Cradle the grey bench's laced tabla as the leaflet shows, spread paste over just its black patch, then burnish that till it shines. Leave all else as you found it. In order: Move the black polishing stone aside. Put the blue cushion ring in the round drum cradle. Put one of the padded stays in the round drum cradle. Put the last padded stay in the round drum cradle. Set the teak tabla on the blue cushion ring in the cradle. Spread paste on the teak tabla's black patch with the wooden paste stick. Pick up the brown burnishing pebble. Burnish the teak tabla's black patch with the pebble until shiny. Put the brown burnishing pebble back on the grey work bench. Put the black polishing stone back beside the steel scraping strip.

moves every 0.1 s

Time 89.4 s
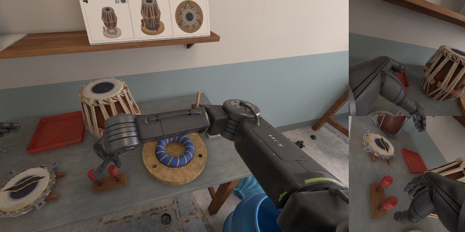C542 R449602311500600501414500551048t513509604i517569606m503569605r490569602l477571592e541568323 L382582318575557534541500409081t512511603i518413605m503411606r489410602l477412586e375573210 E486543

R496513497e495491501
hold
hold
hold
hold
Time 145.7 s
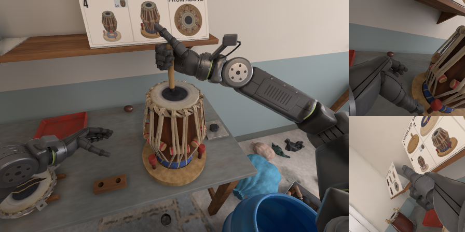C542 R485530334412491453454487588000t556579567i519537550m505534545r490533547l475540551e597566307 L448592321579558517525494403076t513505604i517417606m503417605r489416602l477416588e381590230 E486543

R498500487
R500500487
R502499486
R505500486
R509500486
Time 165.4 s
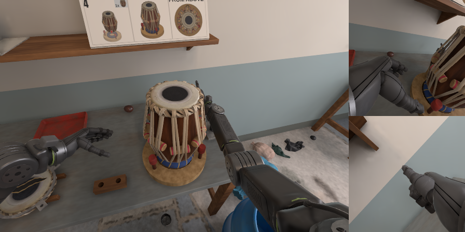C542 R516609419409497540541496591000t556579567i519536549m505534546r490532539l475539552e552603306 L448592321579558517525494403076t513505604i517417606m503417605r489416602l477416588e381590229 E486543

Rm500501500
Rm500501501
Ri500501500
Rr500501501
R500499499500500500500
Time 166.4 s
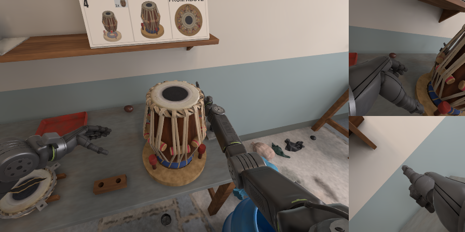C542 R517610417409499541541498591000t556579567i519536549m505534546r490533540l476539552e554604305 L444593324576563517525496403076t513505604i517417606m503417605r489416602l477416588e381590231 E486543

R507506492497500499500i500506515m500507518r500506521l500502503 L466512536502501518500
R505505494i500513525m499517532r500516534l500504512 L462514541503501520500
R506501497i500506510m499510514r500512518l500501503e509499499 L460515543503501521500
R508499498t497502499i500511514m499511516r500512516l500503508 L460516544503501522500
R511496499i500504503m500505504r500504503l500502502 L459516544503501523500
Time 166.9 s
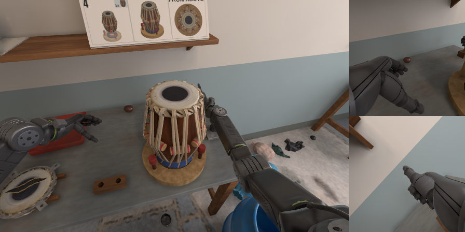C542 R519612416409500541541500591000t554580567i519547573m504547575r490546573l475541562e558606303 L426600342555582518522506403076t513505604i517417606m503417605r489416602l477416588e383588242 E486543

R513494498t499500500i500510512m500510513r500507509l499510512 L459516544503501523500
R516489499i501520514m500520515r499516513l498517515 L459516544504500523500
R523482500t501499500i501517512m500516512l497521513 L460516544504500523500
R528473500t501500500r499511507l498511505 L460516544504500523500
R534466499i500504501m500507503r499507504l499502499 L459517544503501523500
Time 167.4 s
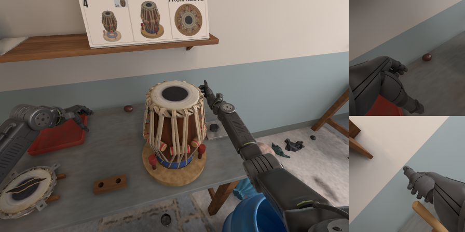C542 R528605416409500541541500591000t554580567i520567587m504566591r489562587l473561578e566604303 L407608362526594520516517403076t513505604i517417606m503417605r489416602l477416588e388587256 E486543

R538465491l500496498 L460516542503501522500
R539469477 L462516540503501521500
R538476462r500501500 L468513535503500518500
R536481451e564490460 L475510527503500515500
R535484445 L484506517503500510500
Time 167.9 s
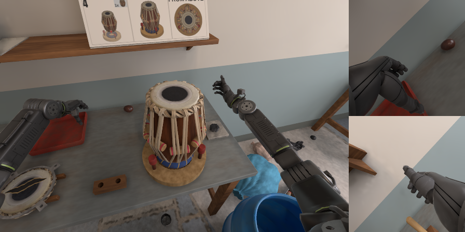C542 R544594404409501542542500591000t554580567i519568588m504570593r489566589l473557576e589600294 L392615377501597523509523403076t513505604i517417606m503417605r489416602l477416588e395583269 E486543

R533486443 L491503508502500506500
R532485442
R532485443
R532485444
R531486447
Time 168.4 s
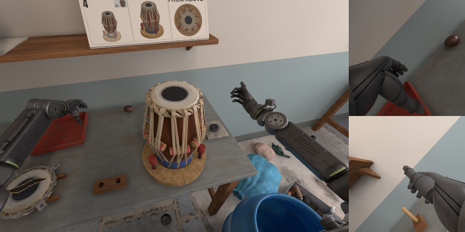C542 R559589380409501541541500591000t554580567i519568588m504570593r489566589l473557576e611592272 L391615379498597524508524403076t513505604i517417606m503417605r489416602l477416588e397582271 E486543

R527488453
R522491464
R515494476
R508496488
hold
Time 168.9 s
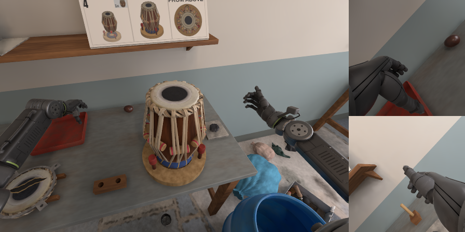C542 R566586368409501541541500591000t554580567i519568588m504570593r489566589l473557576e615593257 L391615379498597524508524403076t513505604i517417606m503417605r489416602l477416588e397582272 E486543

hold
hold
hold
B500500499
B503501490
B508501473
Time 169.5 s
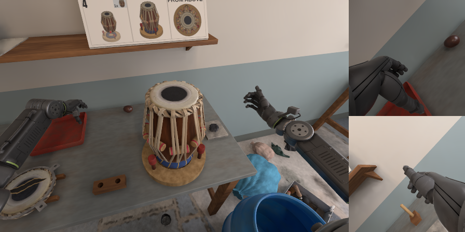C542 R566586368409500541541500591000t554580567i519568588m504570593r489566589l473557576e614593257 L391615379498597524508524403076t513505604i517417606m503417605r489416602l477416588e397582273 E486543

B512502455
B515502443
B517503439
B517503442
B514502452
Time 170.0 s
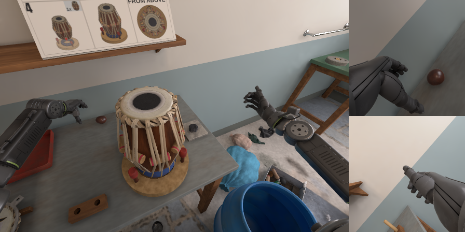C542 R566586368409500541541500591000t554580567i519568588m504570593r489566589l473557576e614593255 L391615379498597524508524403076t513505604i517417606m503417605r489416602l477416588e397582274 E486543

B509501467
hold
R500498497 L500498497
hold
hold
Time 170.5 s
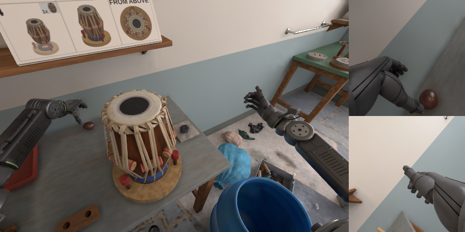C542 R566586368409500541541500591000t554580567i519568588m504570593r489566589l473557576e614593257 L391615379498597524508524403076t513505604i517417606m503417605r489416602l477416588e396582271 E486543

hold
hold
hold
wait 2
L500500499t500499500i500499499m500501500r500502500
L500503499500497500500t500497501i500499500l500502501
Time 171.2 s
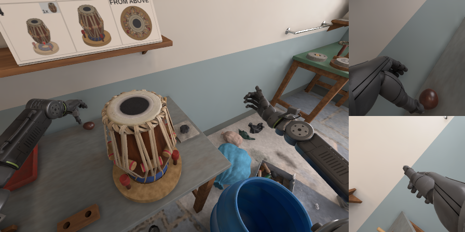C542 R566586368409500541541500591000t554580567i519568588m504570593r489566589l473557576e614593257 L391615379498597524508524403076t513505604i517417606m503417605r489416602l477416588e397582271 E486543

L500507499500494500500t500492501i500502500m500503500
L500514500500489500500t500498500i500501500m500501500
L500520501501486500500t500494501i500504501m500502501r500501500l500501501
L500525501501486500500t500502499i500500499m500501500
L500529500500489500500t500498500i500501500m500502500r500504500l500503501
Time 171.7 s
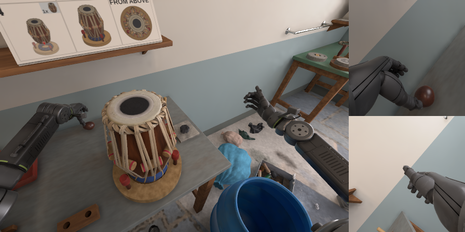C542 R566586368409500541541500591000t554580567i519568588m504570593r489566589l473557576e614593257 L390622379494597524523524406067t513499605i517419606m503419605r489418602l477419589e399586272 E486543

L500529499t500488500i500506501m500504500
L500527499500497500500t500499500i500502500m500503500
L500524499t500496500i500503500
L500519499t500488499i500507500m500505500
L500511499t500504499i500500499m500499500
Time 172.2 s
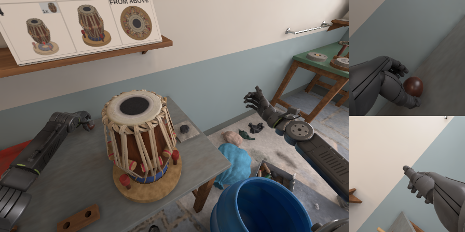C542 R566586368409500541541500591000t554580567i519568588m504570593r489566589l473557576e614593257 L390632380493597523528524407060t513495605i517422606m503423605r489422602l478423591e403590273 E486543

L500505498m500499500
Lt500511499
hold
Lt500502500
Lt500493500i500506500m500505500r500506500l499505501
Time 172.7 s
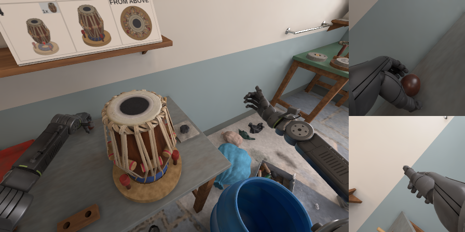C542 R566586368409500541541500591000t554580567i519568588m504570593r489566589l473557576e614593257 L391635379493597523528524407064t513499604i517422605m503423605r489422602l478423591e404590273 E486543

Lt500493500l499505501
Li500506500m500505500r500506500l499505500
Lt500495500i500506500m500505500r500506500
Lt500495500i500506500m500505500r500506501
Lt500495500i500505500m500505500l500502499
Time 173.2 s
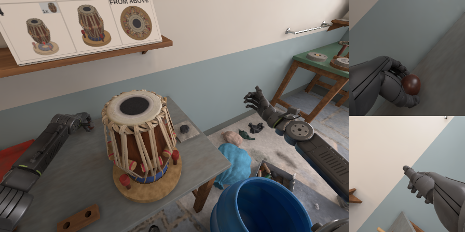C542 R566586368409500541541500591000t554580567i519568588m504570593r489566589l473557576e614593257 L390635379493597523528524407046t513490604i517431605m503430605r489432602l477430592e404590273 E486543

Lt500496500i500499500m500505500r500505500l500505500
Lt500499500i500501500m500501500r500504500
Lt500487499i500507500m500503500
Lt502475495i500514498m500507498
Lt503467491i500518497m500510498r500501500
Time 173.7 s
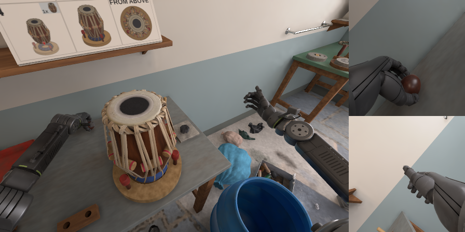C542 R566586368409500541541500591000t554580567i519568588m504570593r489566589l473557576e614593257 L391634379493597523528524407042t513487604i518433605m503431606r489436602l477435592e403590273 E486543

Lt503469491
Lt502468490i499520496m501512497r500503500l500503500
Lm501513497r500504500
Lr500505499
Lr500505499
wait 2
L500496499
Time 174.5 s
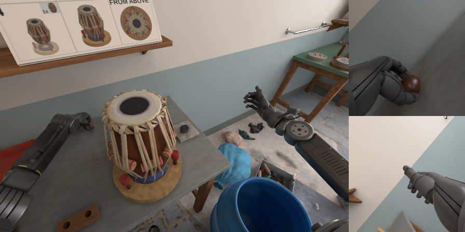C542 R566586368409500541541500591000t554580567i519568588m504570593r489566589l473557576e614593257 L390634380493597523528524407040t513486605i517433605m503432605r489438602l477438592e403590273 E486543

L500492499
L500489500
L500488499
Lt502468488i500521495m500513497r501503499l500504500
L499497499t502477492i500515497r501503500l500506500
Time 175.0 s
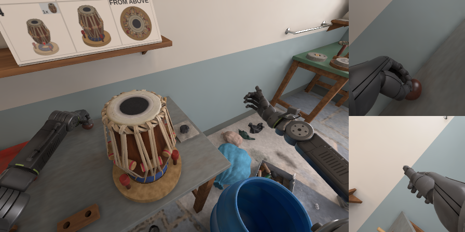C542 R566586368409500541541500591000t554580567i519568588m504570593r489566589l473557576e614593257 L391630380493597524528525407000t515457596i517450602m504444603r490442601l477439592e402589273 E486543

Lt500500501i500504500m500503501r500502500
Lt499510505i500498501m500499501r500500501
Lt499515506i500495501m500498501
Lt499515505i500494501m500498501
Lt499510504i500498501m500501501r500501500
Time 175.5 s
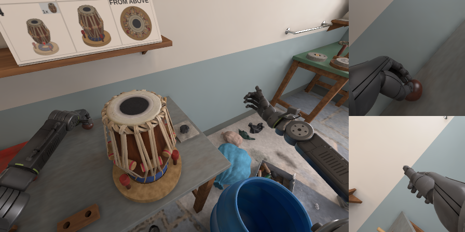C542 R566586368409500541541500591000t554580567i519568588m504570593r489566589l473557576e614593257 L391630380493597524528525407009t515465600i518445604m503442604r490443602l477443592e402589273 E486543

Lt499505503i500503501m500503501l500504500
Lt499502502i500505500m500504500
L499500500500500500500t499500501i500504499r500501500
Lt498505502i500501500l500502500
Li500499500
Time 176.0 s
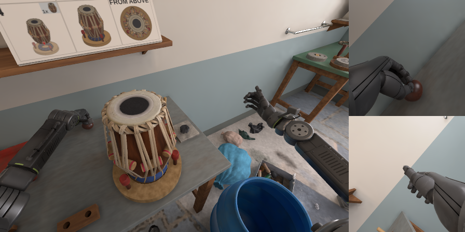C542 R566586368409500541541500591000t554580567i519568588m504570593r489566589l473557576e614593257 L391629380493597523528524407005t514465601i518449604m503446605r490444602l477448592e402589273 E486543

Lt499503502i500500501m500502500r500501500l500502500
Lt499501501i500502500m500502500
Lt499499500i500503499m500502500r500501500
Lt499500500i500501499l500501500
L499500498t500501500
L499497498t500504501i500497501m500501500l500498500
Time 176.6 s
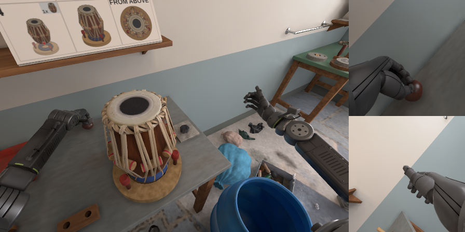C542 R566586368409500541541500591000t554580567i519568588m504570593r489566589l473557576e614593257 L391629380493597524528525407005t513467602i518451604m503447605r490445602l477450592e402589273 E486543

L499494498t499510502i500493501m500497500r500498500l500493500
Lt499517502i500487501m500491500r500491500l500487500
L500496499t499520501i500483500m500485500r500490500l501485501
Lt500521500i500481500m500483500r500486500l499483500
Lt500519500i500481500m500481500r500483500l500482498
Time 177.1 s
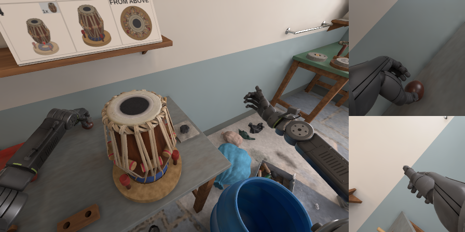C542 R566586368409500541541500591000t554580567i519568588m504570593r489566589l473557576e614593257 L391628380493597523528524407042t512488604i518433605m503433605r490435602l477433593e402589273 E486543

Lr500486500l500487497
Lr500490500
Lt500503500l500497499
hold
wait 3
L498501500498501499500t500499500i500501500m500501500r500501500l500501500
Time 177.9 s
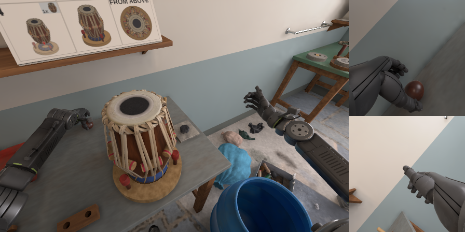C542 R566586368409500541541500591000t554580567i519568588m504570593r489566589l473557576e614593257 L391628380493597523528524407068t512501605i518420605m503420605r490420602l476419589e402589273 E486543

L496502502496501499500
L494505503493502498500
L494506503492503498500t500499500i500502500m500502500r500501500l500501500
L495509502494503498500t500495500i500504500
L496511501496501499500t500499500i500501500
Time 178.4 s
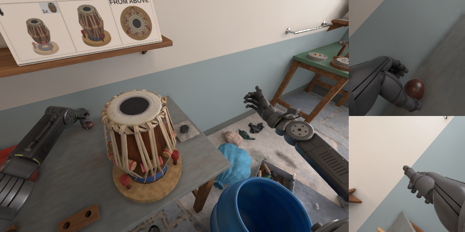C542 R566586368409500541541500591000t554580567i519568588m504570593r489566589l473557576e614593257 L389630381496599515526515405064t512499605i518423605m503422605r490421602l477421590e405584278 E486543

L498513499
L499511499l500499500
L500508499
hold
hold
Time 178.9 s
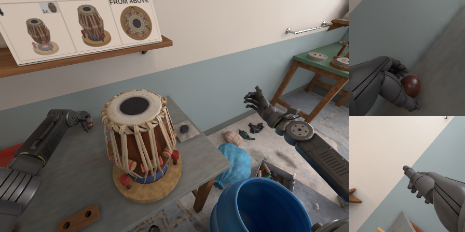C542 R566586368409500541541500591000t554580567i519568588m504570593r489566589l473557576e614593257 L388635381497599513526514404064t512499605i518422605m503423605r490421602l477420590e408584280 E486543

L500499498
Lt500498500i500504500m500503500r500502500l500509502
Lt500496500i500506500m500505500r500504500l500511502
Lt500496500i500506500m500505500r500504500
Lt500496500i500506500m500505500r500504500l500506500
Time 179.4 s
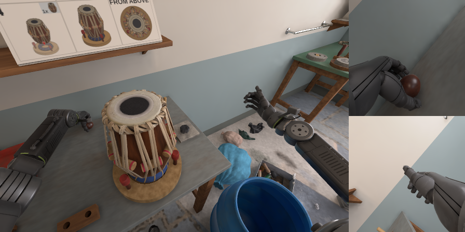C542 R566586368409500541541500591000t554580567i519568588m504570593r489566589l473557576e614593257 L388635381497599513526514404056t512496605i518428605m503427605r490425602l477430592e408584280 E486543

Lt500496500i500506500m500505500r500505500l500505500
Lt500496500i500506500m500505500l500505500
Lt500496500i500502500m500505500r500505500l500506500
Lt500496500i500499500m500505500r500505500l500506500
Lt501500500i500500501m500500501r500505500l500502500
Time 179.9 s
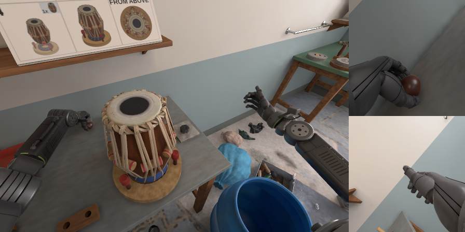C542 R566586368409500541541500591000t554580567i519568588m504570593r489566589l473557576e614593257 L388635381497599513526514404047t512492605i518432605m503432605r490431602l477438592e408584280 E486543

Lt501488499i500507500m500503500r500506500l500498500
Lt502475495i500514498m500506498
Lt502466491i500518496m500510497
hold
Lt502467491i499520496m500513498r500505499l500502500
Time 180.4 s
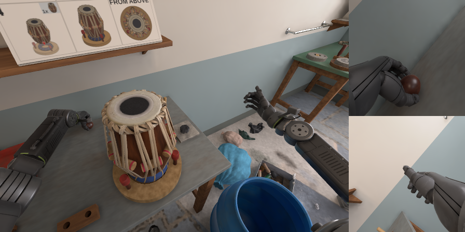C542 R566586368409500541541500591000t554580567i519568588m504570593r489566589l473557576e614593257 L388635381497599513526514404043t513488604i518434605m503432605r490436602l477437592e408584280 E486543

hold
Lm501513497
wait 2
L500495499
L500491499
L500487499
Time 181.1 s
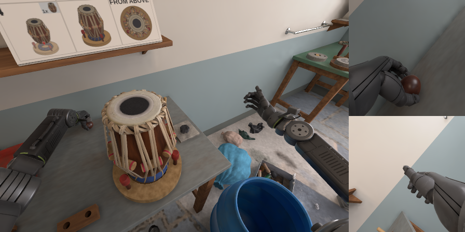C542 R566586368409500541541500591000t554580567i519568588m504570593r489566589l473557576e614593257 L388634381497599513526514404042t513489605i518434606m503433605r490438602l477439592e408584279 E486543

L499486498
L499489498
hold
hold
hold
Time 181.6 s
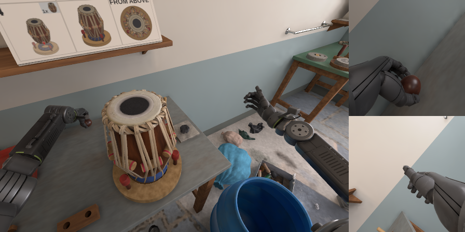C542 R566586368409500541541500591000t554580567i519568588m504570593r489566589l473557576e614593257 L388631381497599513526514404042t513489605i518434606m503433605r490438602l477439592e406584279 E486543

L501489499
L502477497500501500500
L506462492500502500500
L512453483500503500500t501466490
L520449474500505500500e471496476
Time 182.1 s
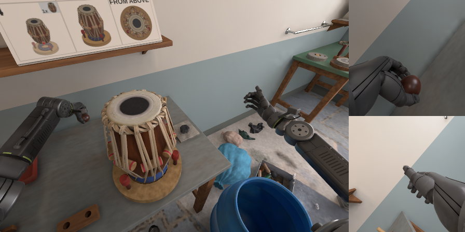C542 R566586368409500541541500591000t554580567i519568588m504570593r489566589l473557576e614593257 L391618378496599514524514404042t513489605i518435606m503433605r490438602l477439592e401583276 E486543

L527449467500506500500
L531451463500507500500
L533453461500508499500
L532453461499508499500
L532452461499508499500e478479483
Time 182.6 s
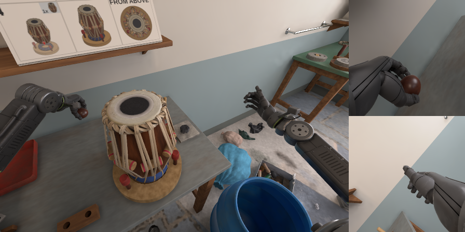C542 R566586368409500541541500591000t554580567i519568588m504570593r489566589l473557576e614593257 L404597363498599515514515402042t513489605i518435606m504433605r490438602l477439592e390581265 E486543

L532451461499508500500e477467486
L532451461499508499500e476458485
L532452461499508499500e479455486
L532453461499508499500e483453488
L532452461499508499500e486451488
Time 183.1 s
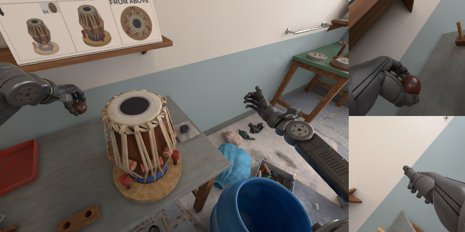C542 R566586368409500541541500591000t554580567i519568588m504570593r489566589l473557576e614593257 L419577347499599515502515401042t512489605i518435606m504433605r490438602l477439592e381565258 E486543

L532452461499508499500e489452489
L532451461499508499500e493451488
L532452461499508499500e496451488
L533452462499508499500e499452489
L534453463499509500500e503453491
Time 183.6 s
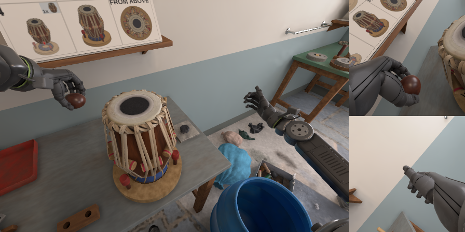C542 R566586368409500541541500591000t554580567i519568588m504570593r489566589l473557576e614594257 L433557331501599515491515402042t512489605i518435606m504433605r490438602l477439592e378544253 E486543

L537458471499513500500e507457496
L540464480499518500500e510461500
L541474492500522499500e512471507
L539482500500523499500e513481514
L537489506500524499500
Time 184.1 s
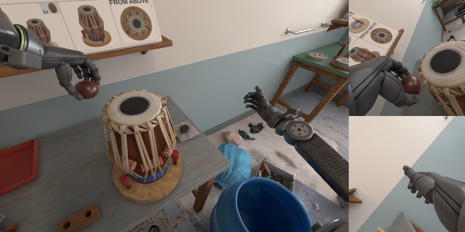C542 R566586369409500541541500591000t554580567i519568588m504570593r489566589l473557576e614594257 L450545326505599513464514408042t512489605i518435606m504433605r489438602l477439592e381529254 E486543

L535492509500524499500
L535494511500524499500
L534495512500524499500
L529498510501522499500
L523502508501518499500
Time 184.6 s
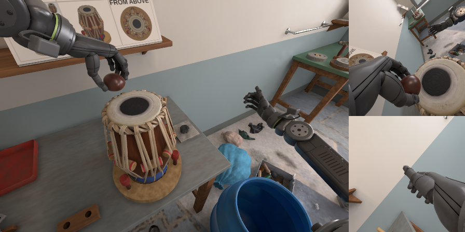C542 R566586368409500541541500591000t554580567i519568588m504570593r489566589l473557576e614594257 L463543331509599510437514424042t512489605i518435606m504433605r490438602l477439592e388529266 E486543

L515511504501511500500
L509520502500506500500
L504522500
L501518499
L500510498
